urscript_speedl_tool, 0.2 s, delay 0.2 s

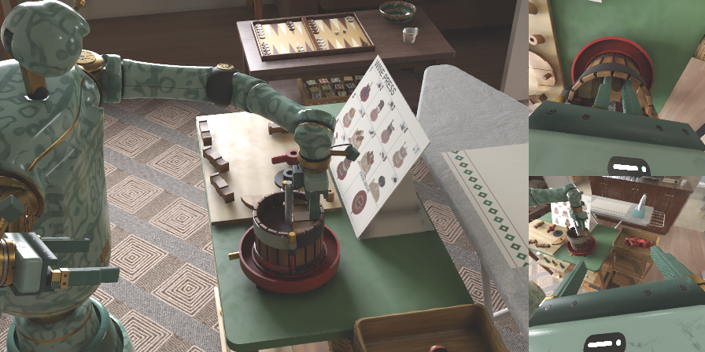R -263 721 779, 82 38 43, 54 -26 -80, 110. L 81 1017 1245, 0 100 1, 7 1 -100, 20. Base. Camera 1172, -2 60 80, 100 3 0

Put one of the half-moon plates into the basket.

speedl(in_tool([0.000, 0.000, 0.000, 0.00, 0.00, 0.00]), a=5) # right
rq_move(0) # right
speedl(in_tool([0.000, -0.003, -0.059, 0.01, -0.02, 0.01]), a=5) # left
rq_move(209) # left
set_base([0.000, 0.000, 0.00])
